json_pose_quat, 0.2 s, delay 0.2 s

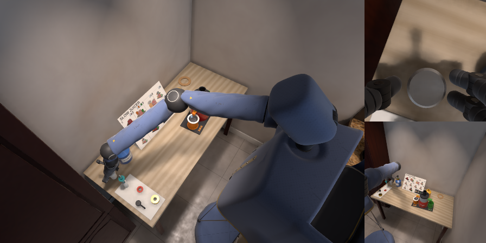R 787 392 85, 27 13 -95, 43 -90 -1, 59, tips 0 -42 176, 15 40 178, -15 40 178. Base. Camera 103 435 1418, 39 -40 -83, -72 -69 0
{"arm": {"position": [0.787, 0.392, 0.085], "rotation": [0.036, -0.964, -0.217, -0.147], "gripper": 0.059, "thumb": [0.000, -0.042, 0.176], "index": [0.015, 0.040, 0.178], "middle": [-0.015, 0.040, 0.178]}, "base": [0.000, 0.000, 0.000]}

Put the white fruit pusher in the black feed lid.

{"arm": {"position": [0.786, 0.392, 0.080], "rotation": [0.036, -0.964, -0.217, -0.148], "gripper": 0.060, "index": [0.015, 0.039, 0.178], "middle": [-0.015, 0.041, 0.178]}}
